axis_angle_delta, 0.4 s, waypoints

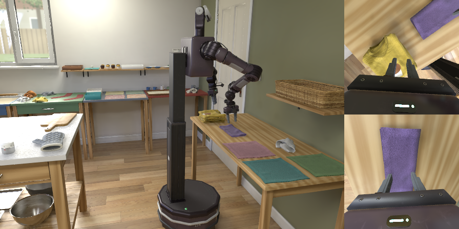R 335 -30 89, 14 -1 -99, 98 10 14, 50. L 288 221 183, 17 -9 -98, -65 -76 -4, 26. Base. Camera -556 -1789 676, 22 94 -27, 97 -23 0

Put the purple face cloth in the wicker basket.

right position: 0.2 0.0 -1.2; rotation: -0.19 -0.06 0.98 26.5
base: 0.0 0.0 0.0
